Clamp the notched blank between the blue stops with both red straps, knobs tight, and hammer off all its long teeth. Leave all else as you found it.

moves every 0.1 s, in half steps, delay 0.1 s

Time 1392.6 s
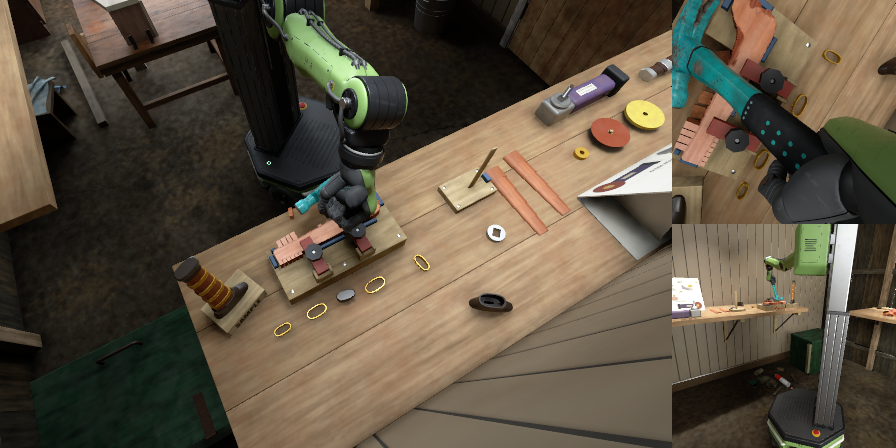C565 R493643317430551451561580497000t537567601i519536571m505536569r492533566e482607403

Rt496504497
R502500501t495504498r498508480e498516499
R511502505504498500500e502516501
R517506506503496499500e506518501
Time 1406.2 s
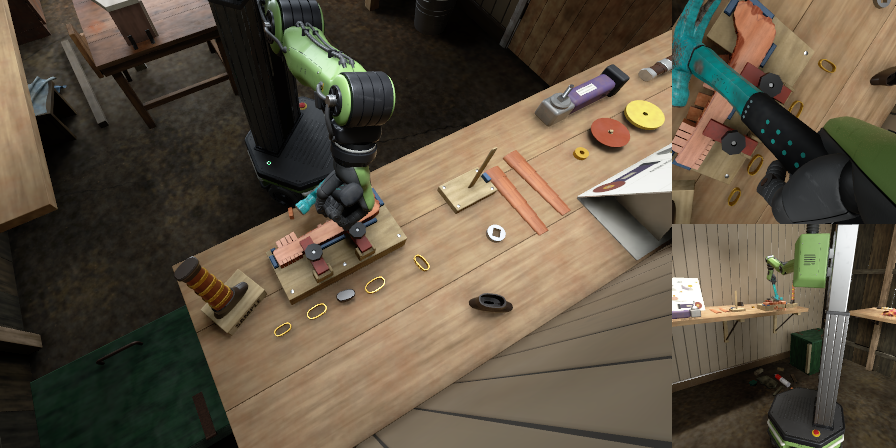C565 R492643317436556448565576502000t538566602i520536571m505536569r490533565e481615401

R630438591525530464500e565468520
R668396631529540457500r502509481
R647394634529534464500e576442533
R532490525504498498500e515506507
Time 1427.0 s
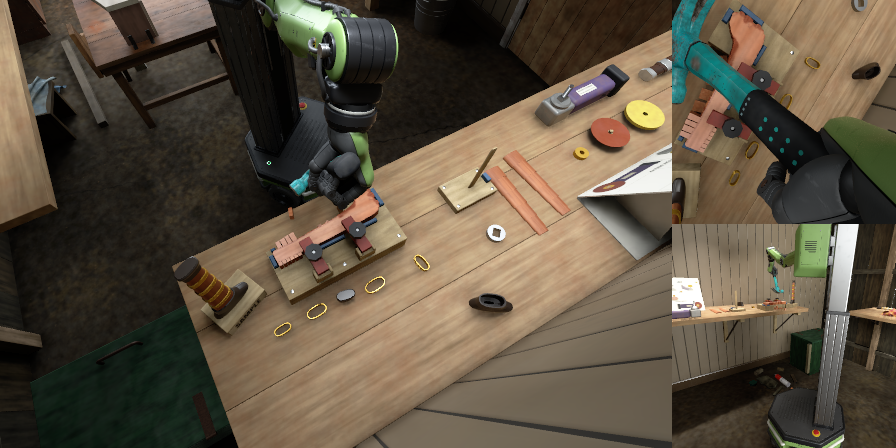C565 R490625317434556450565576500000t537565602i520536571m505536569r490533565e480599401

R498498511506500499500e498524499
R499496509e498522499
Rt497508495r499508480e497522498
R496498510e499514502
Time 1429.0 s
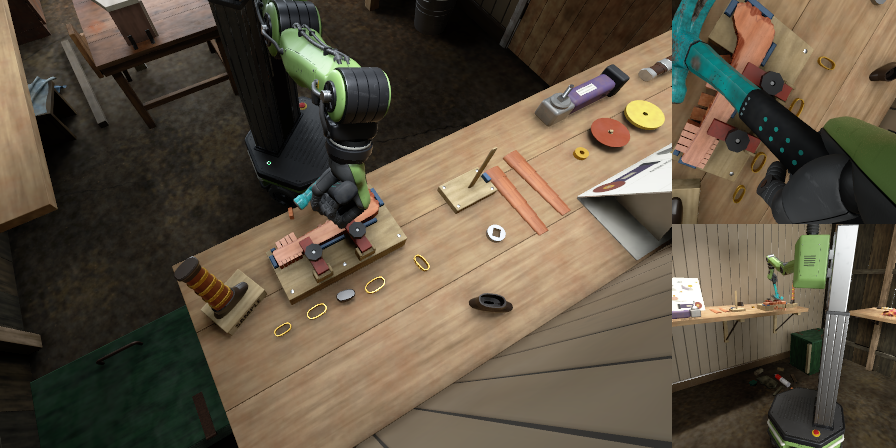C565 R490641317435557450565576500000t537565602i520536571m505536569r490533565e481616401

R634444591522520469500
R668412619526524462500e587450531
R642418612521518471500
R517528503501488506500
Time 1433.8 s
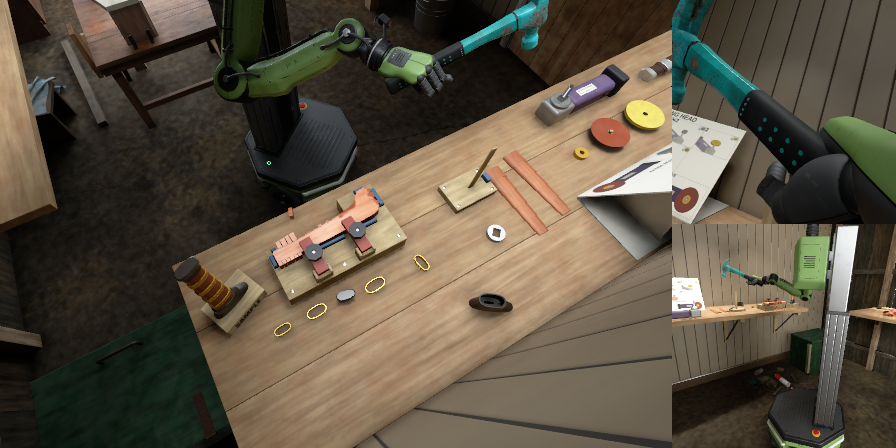C565 R556651398570568477545434440000t537565602i520536571m505536569r491533565e442662420

R503492499
B500500495
B500500485
B500500471
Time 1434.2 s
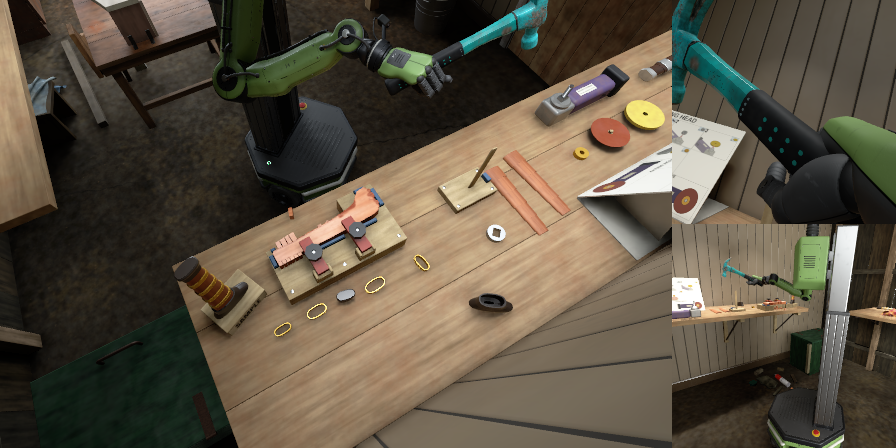C565 R554651397569568476544434439000t537565602i520536571m505536569r491533565e440663420

R498490499 B500500459
B500500449
B500500440
R500492500 B500500433
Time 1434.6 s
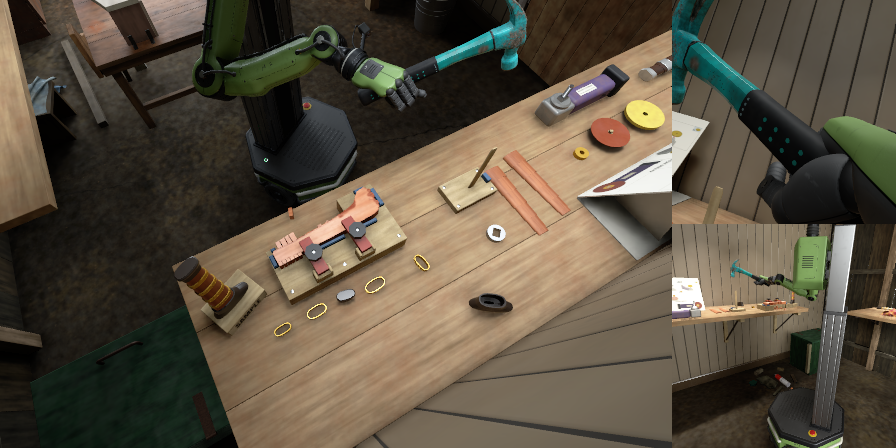C565 R534651384566568467535434434000t537565602i520536571m505536569r491533565e425662423

B500500426
B500500422
B500500419
B500500419
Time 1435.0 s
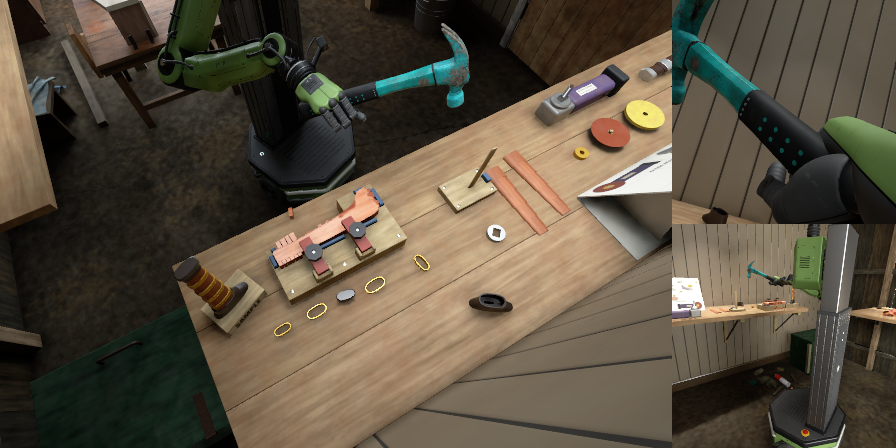C565 R500651370557568453519434428000t537565602i520536571m505536569r491533565e402661432

R502492500501500494500 B500500420
B500500424
B500500429
R504492502 B500500436
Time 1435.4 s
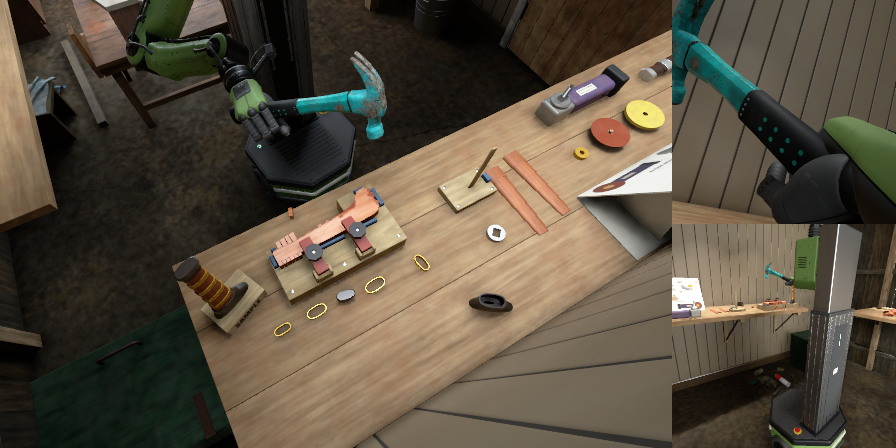C565 R464651364545568442503434425000t537565602i520536571m505536569r491533565e382661447

B500500444
Rt497509494i502507484 B500500454
R504492499 B500500465
R506492499 B500500478
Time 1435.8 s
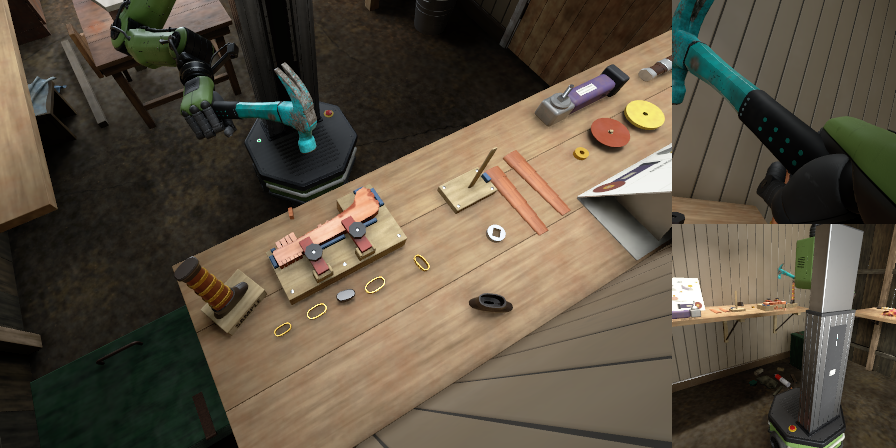C565 R441651365536568436492434425000t537565602i520536571m505536569r491533565e371661458

B499500490
R506492499t496509495
Ri501507484
R504492499
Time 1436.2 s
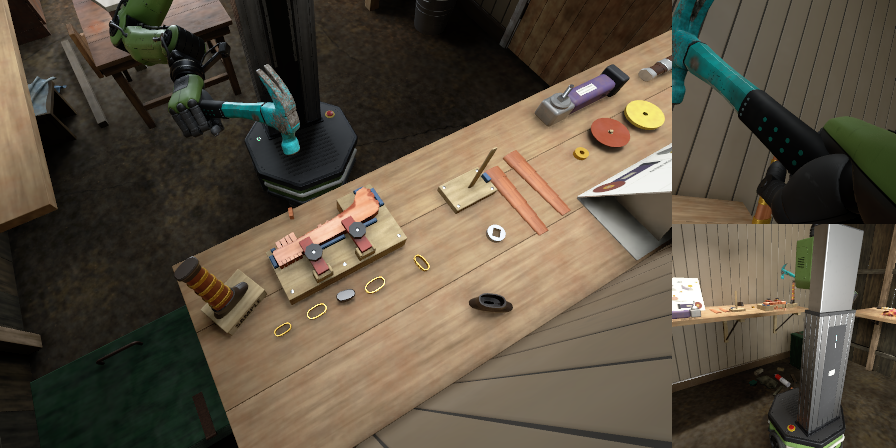C565 R439651366535568435491434426000t537565602i520536571m505536569r491533565e371662460

R504494497497500495500t497509495
hold
R502492500
Rm501506485
hold
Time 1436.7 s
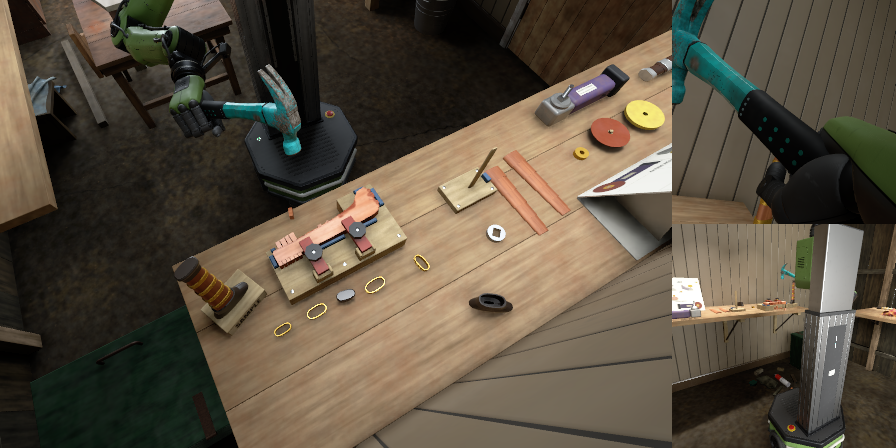C565 R439651366535568435491434426000t538565602i520536571m505536569r491533565e371662460

hold
R500498502499500494500
R500510502t496509494e498512498
R500526502e502532498
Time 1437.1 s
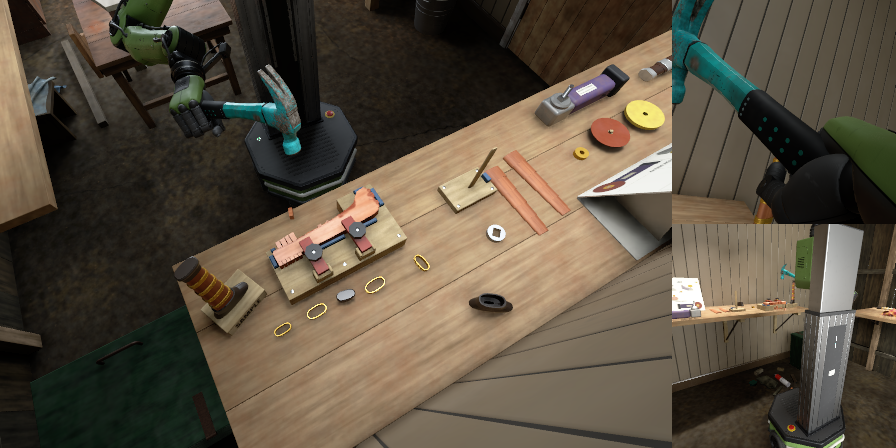C565 R439653366536568436491434425000t538565602i520536571m505536569r491533565e370663460

R502538500e504548497
R502542500e504548497
R502540500e504546499
R502528500e506538499
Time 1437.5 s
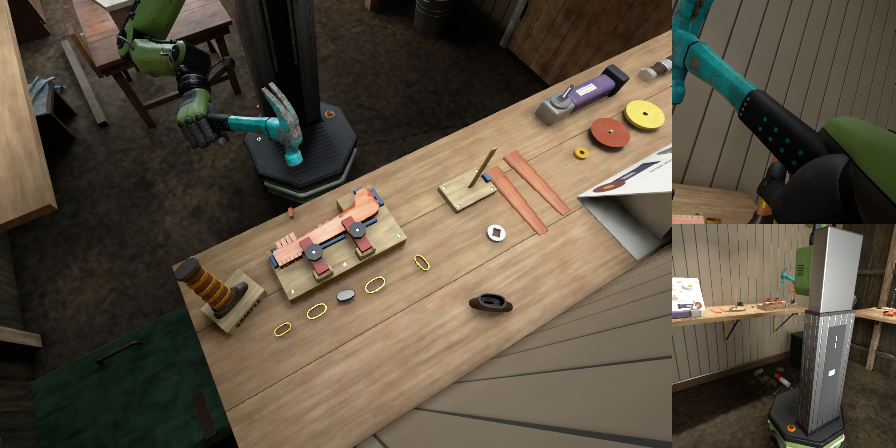C565 R439663366536568436491434425000t537565602i520536571m505536569r491533565e370673460

R502510500e506518501
Re506502499
hold
hold
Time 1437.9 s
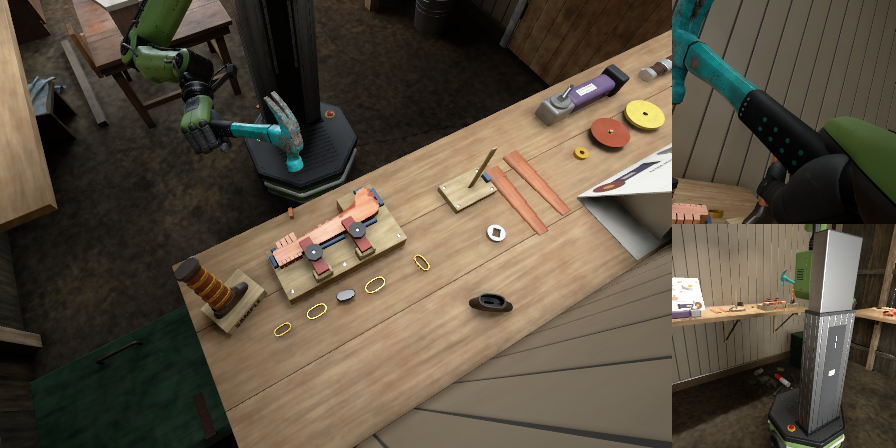C565 R439665366536568436491434426000t537565602i520536571m505536569r491533565e370676460

hold
R541424522481480477500
R567384537470466465500
R522492499494496489500e532526506
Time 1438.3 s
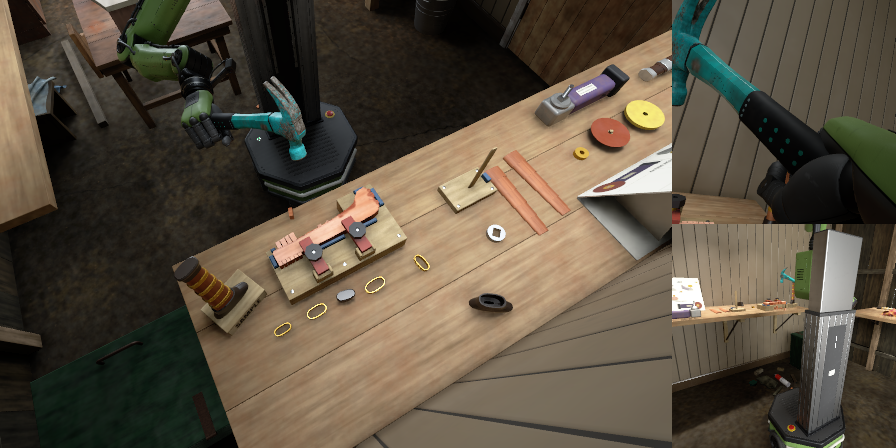C565 R446653370550557435492428431000t537565602i520536571m506537569r491533566e367672458

R451666432536538527500r501509480e605594525
R437774423567548549500
R464794465582530552500
R490680502556510533500
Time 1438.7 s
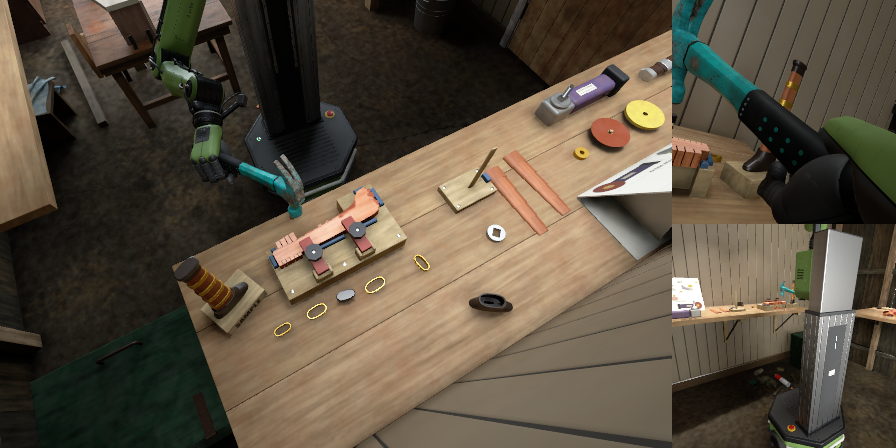C565 R436698360516587453490455412000t537565602i520537571m506537570r492534567e391691463

R501472514493498497500r500508479
R506306501448490468500m501504484
R526260505440482455500
R535318530453476463500m501504484r500508480
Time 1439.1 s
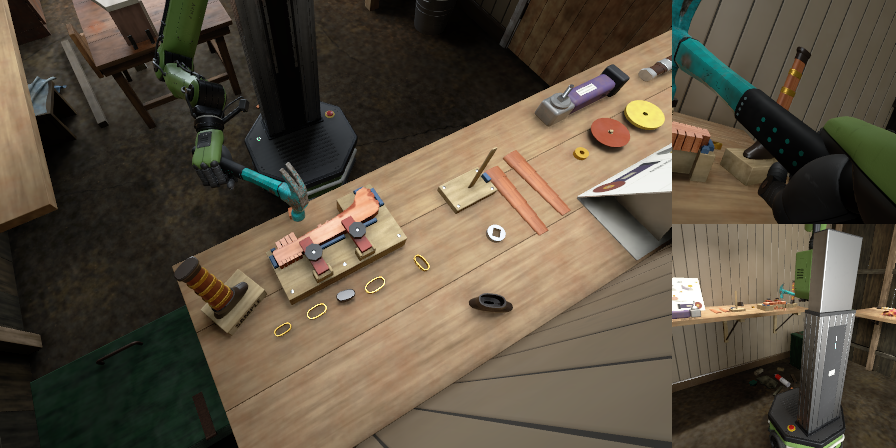C565 R437681360526577441489442419000t536565602i520536571m506537569r492534566e385688462

R525400523475484479500
R511462506490494490500
Rm501504483
Rr499508480
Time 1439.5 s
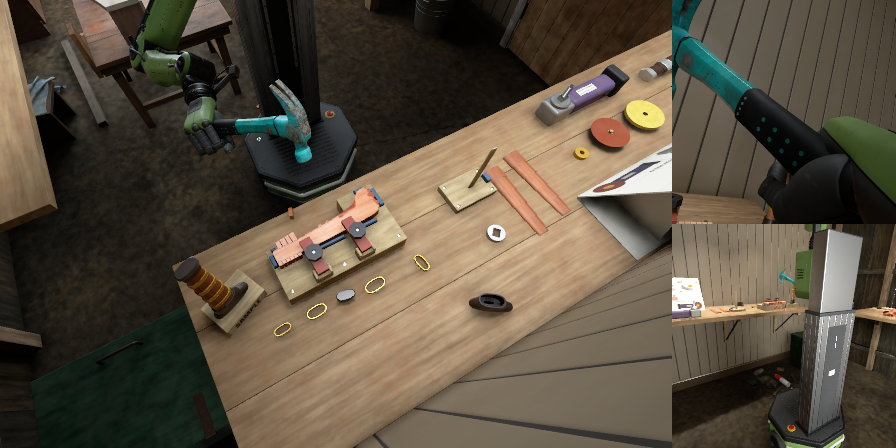C565 R442664364540564434490432427000t536565602i520536571m506537569r492534566e375679459

R503482504496500493500
R517434525488490482500
R523412534483484477500
R485528489508510500500e515514503
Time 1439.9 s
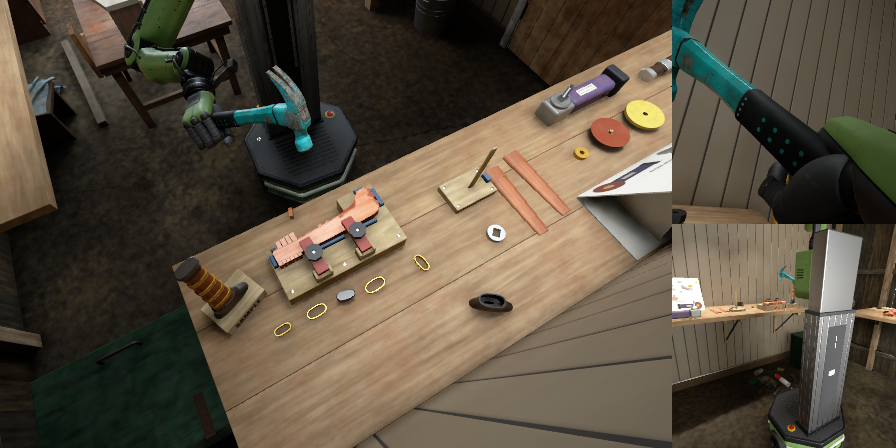C565 R445654368548557433489428431000t536565602i520536571m506537569r491534566e369674458

R436686427545540532500r498508480e599582516
R438784427574544552500
R470796474585522554500
R495662507549506529500
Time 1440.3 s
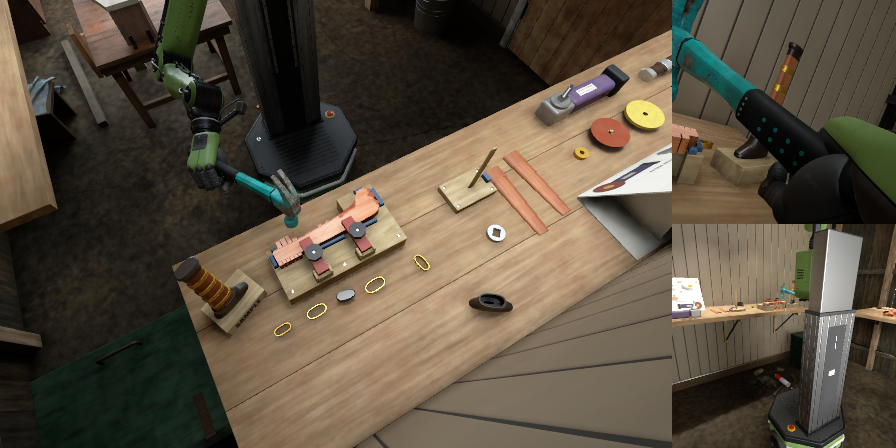C565 R433695357515586452487453413000t536565602i520536571m505537569r491534566e385687460

R497464513491498496500m500504481r498508478
R494330499455492481500i501505483r497509477
R516298509450484474500t496509495i501506483m500504482r499508480
R537326531457478472500
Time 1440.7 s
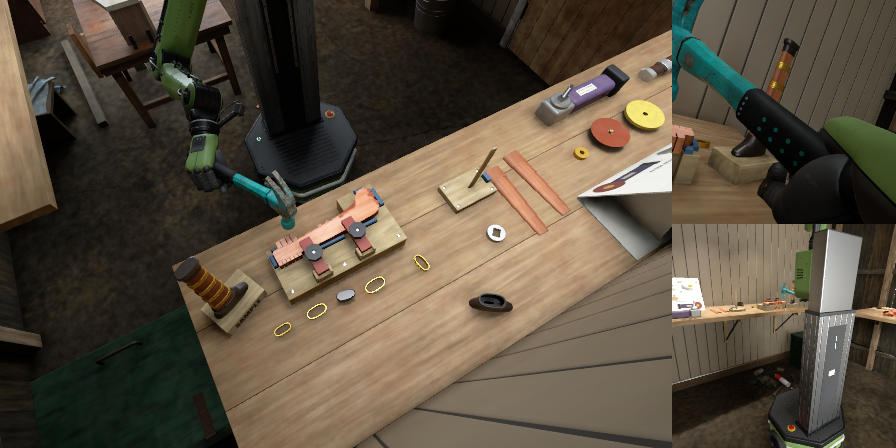C565 R435676357528574439484441421000t537565602i520536571m505537569r489533566e380683459

R529410531476486484500
R511468512491494494500
hold
hold
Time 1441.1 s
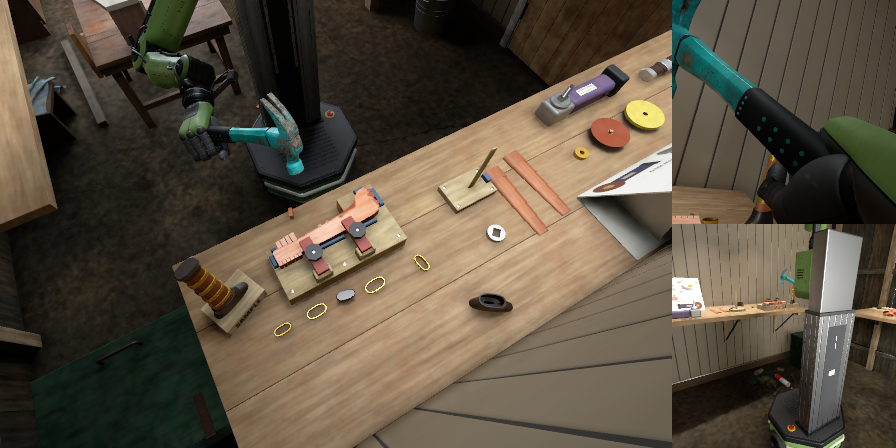C565 R439665361536566434486434426000t536565602i519536571m505537569r489533565e375679458

R525438534483484485500
R543408552478474480500r500508480e455452499
R504518507502500502500e511506514
R444674434541536532500r501508480e600578518
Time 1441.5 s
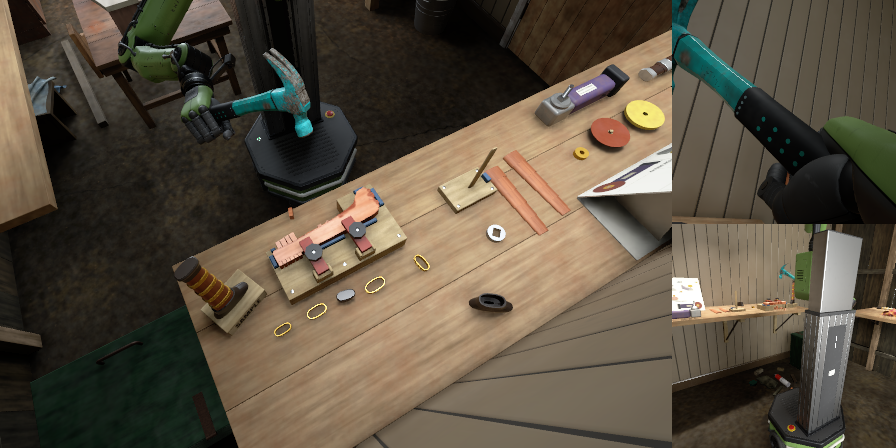C565 R442658366543561433490430430000t536565603i519536570m505537569r489534566e371675459

R440780429572542551500i502507484e642612518
R470792475583522554500
R494682511555506531500i503507484
R495490515498500500500t497509494r500509478
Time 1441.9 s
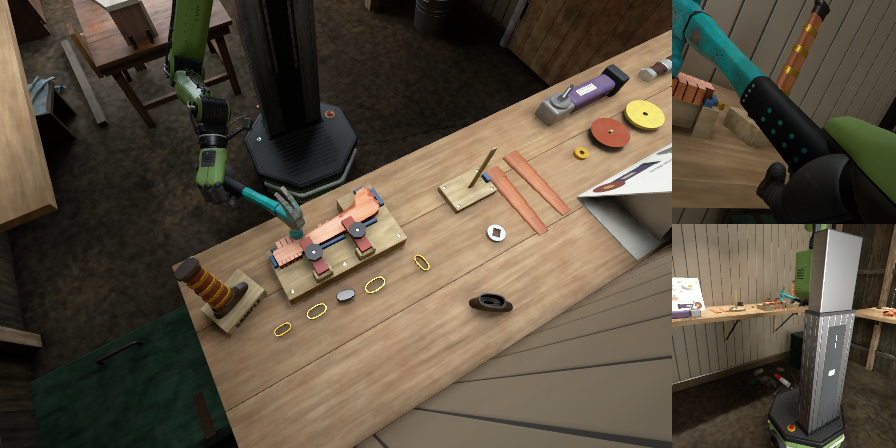C565 R435704359514590458488460409000t538564603i522537572m507537573r492533571e395692462

R489346494460494484500t495510494m500504479
R506300499448486478500m500504481
R532314524455482470500t497510494i501506483
R527398533474486483500
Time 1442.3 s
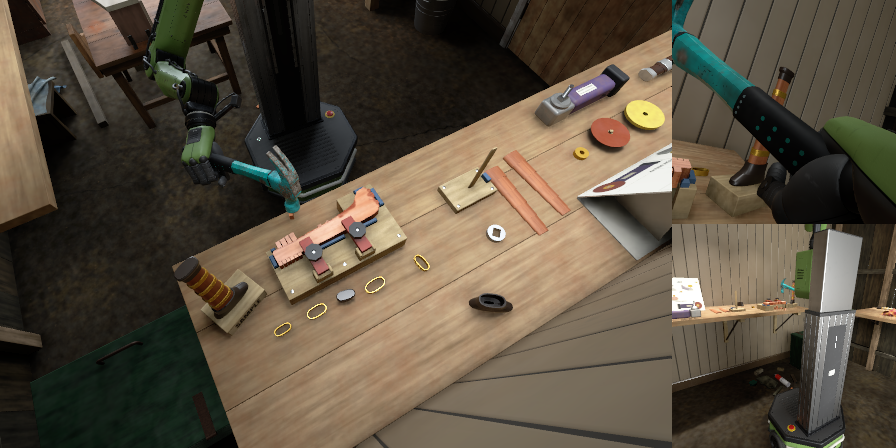C565 R437672359531571436486437423000t537565602i520536571m505537569r490534566e379682459

R513460514
Rr501508480
Ri501506483
R504482507496498493500
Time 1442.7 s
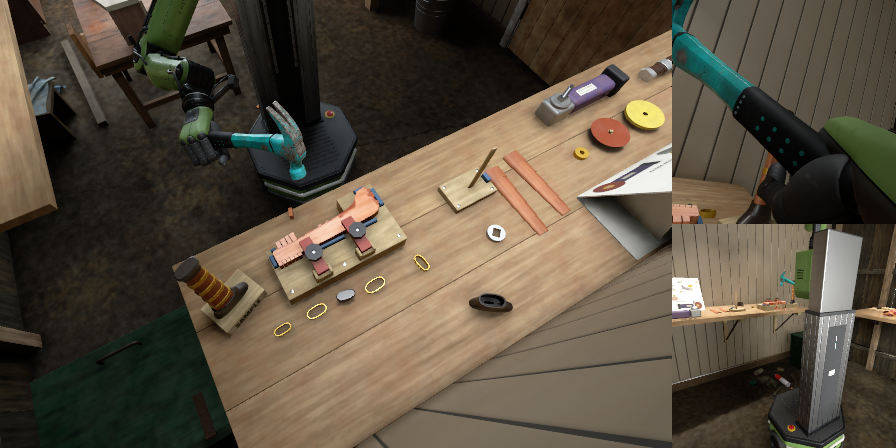C565 R438668360534568435488435425000t537565602i520536571m505536569r490534566e376680459

R525424534482484481500
R538394547476476474500
R496508501501502496500e507506505
R442670434543536528500m501505483e592580512
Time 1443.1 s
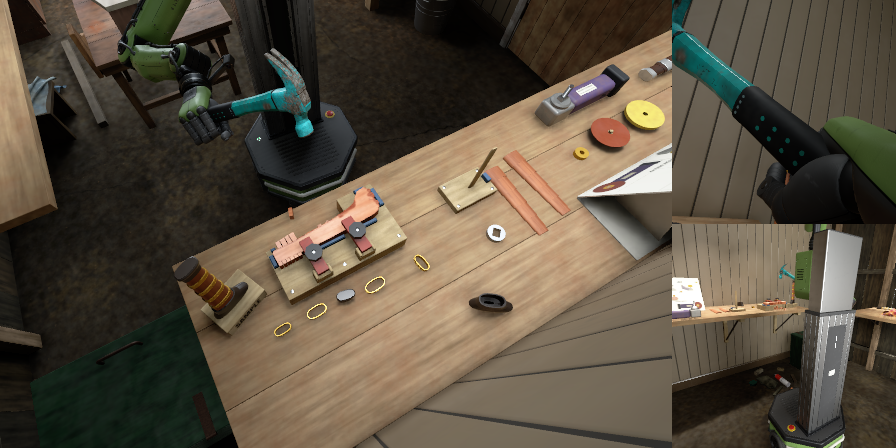C565 R442657365543560433489430430000t537565602i520536570m505537569r490534566e371675458

R438774427572542551500
R468794474583522554500
R492684510556506533500
R497486513498500498500i500506483r500508478
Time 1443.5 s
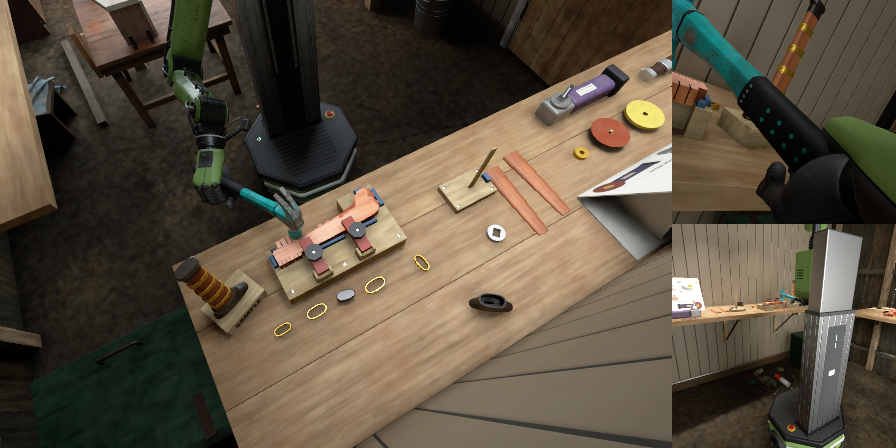C565 R433703357512590457488459410000t538564602i521537571m507537572r493533571e391690460

R491344494459494482500r500509476
R509302502448486478500m500504481r500508479
R534318526456478476500r500508480
R529402533477484488500
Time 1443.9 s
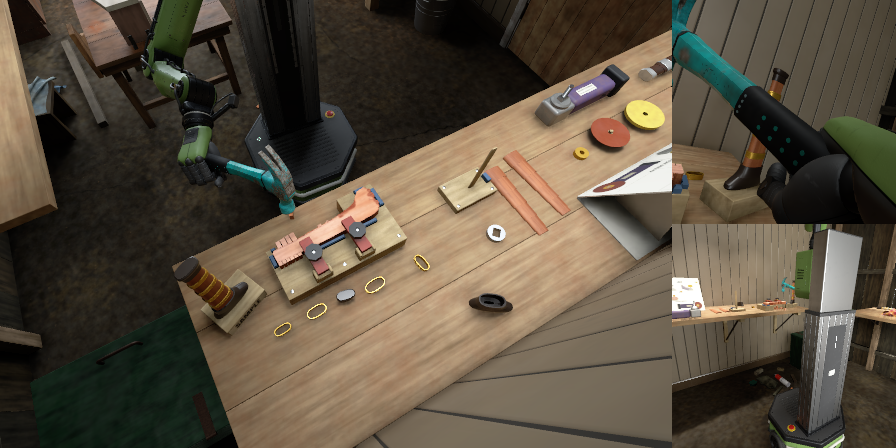C565 R435670357531570436485437424000t537565602i519536570m505537569r491534566e378681458

R515462513
R500498498
hold
R506480509494496493500
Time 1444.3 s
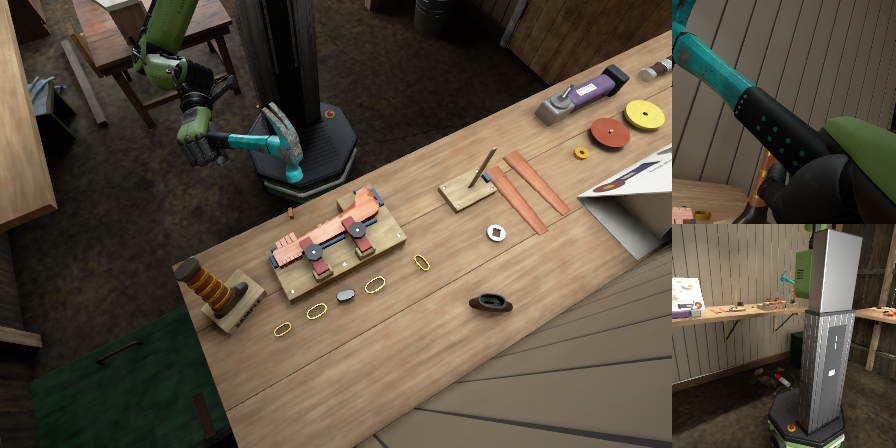C565 R437666359533568434487434426000t537565602i519536570m505537569r491534566e376679458

R539412543476474484500
R562374565464460483500
R510492510491490506500m501505483e497498505
R440666425534536536500
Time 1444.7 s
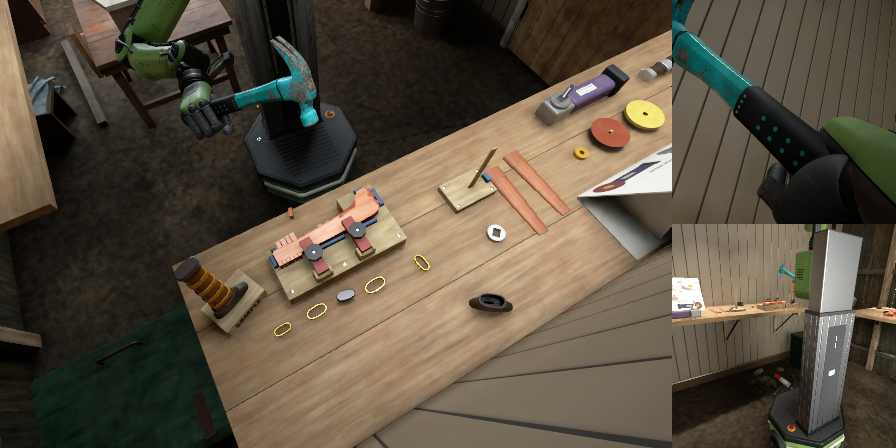C565 R445650368547555431496424436000t537565602i519536570m505537569r491534566e369672457

R424772407564548554500
R451786453577532556500i502507484
R479674496552512534500
R501478516497498495500m501505482r499508479
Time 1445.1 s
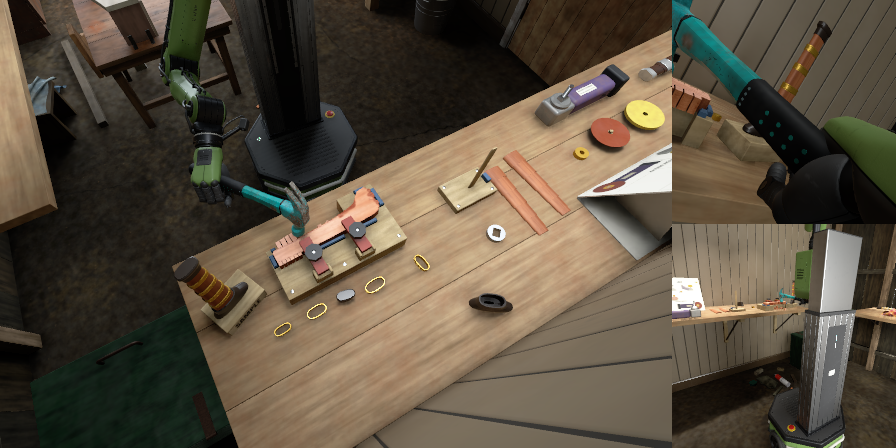C565 R433700355509587452497452412000t538565602i521537571m506537571r492533569e392691460

R508340509460490474500
R540282516446478454500r499508480
R548348553465476458500
R538420547483482475500
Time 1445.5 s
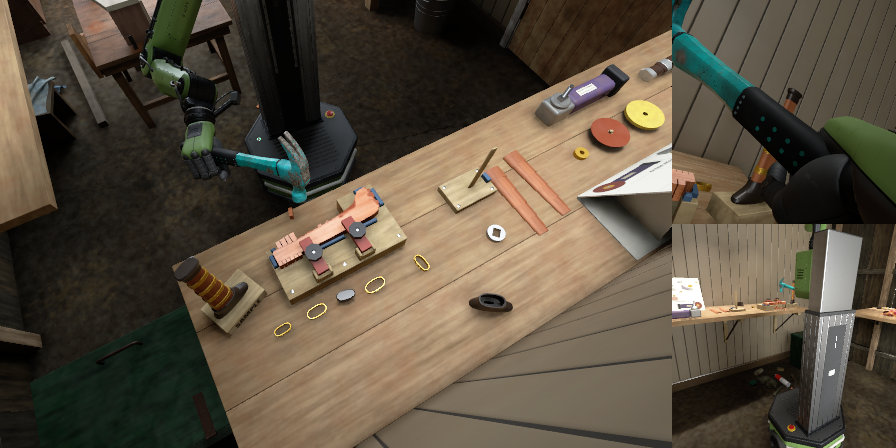C565 R439669360532568434494432427000t537565602i520536571m505537569r491534566e376681460

R517468515493492487500
R501498496
hold
R503484504497500495500
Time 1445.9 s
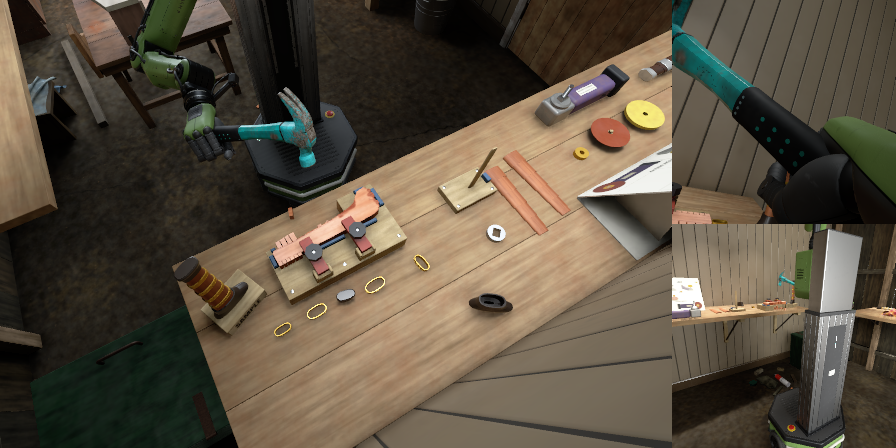C565 R441666362537565434495430428000t537565602i520536571m505537569r491534566e374679460

R524422526486490482500
R537374539478482474500
R497478496497504496500
R437646423533538530500
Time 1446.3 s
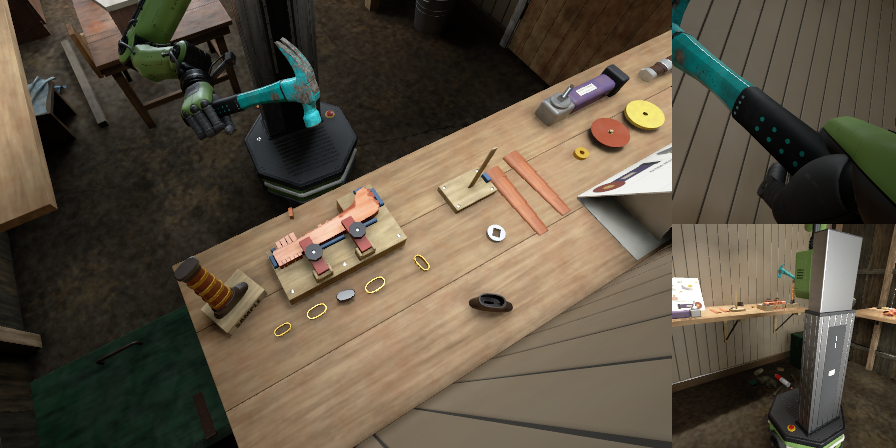C565 R444652366544558431494425434000t537565602i520536570m505537569r491534566e371674457

R422762408564546554500
R447788450577530558500
R476700495559512539500
R501496514502500500500r499508479
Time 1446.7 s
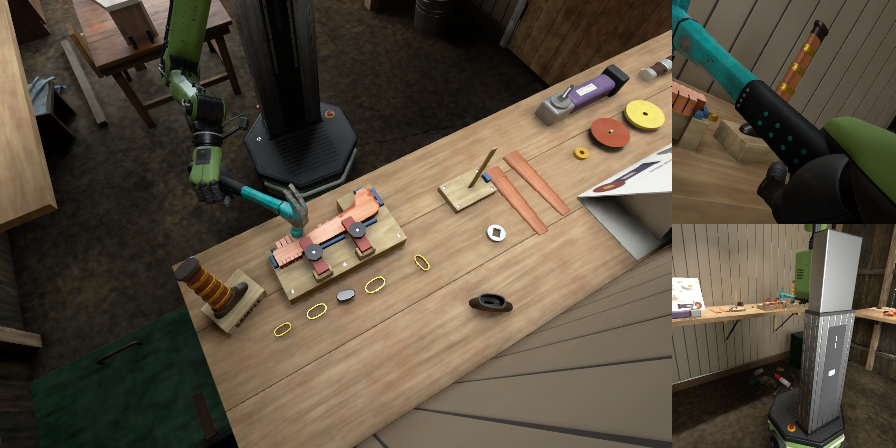C565 R433700355508588454495454411000t538565602i521537571m507537571r492534570e393691459

R507346507460492476500t497509495m501504480r498508478
R528308517452482465500i501506483m501504482r499508480
R554338552461476459500t497509494i501506483
R544420554481482475500
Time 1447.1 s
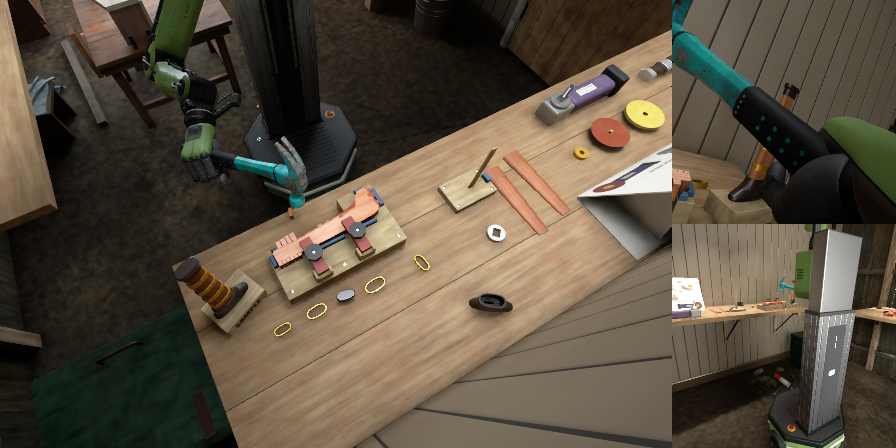C565 R439670359531569435492433426000t537565602i520536571m506537569r490534566e379682459

R521466522
Rr500508480
R497500496
R501488506498498492500r501508480
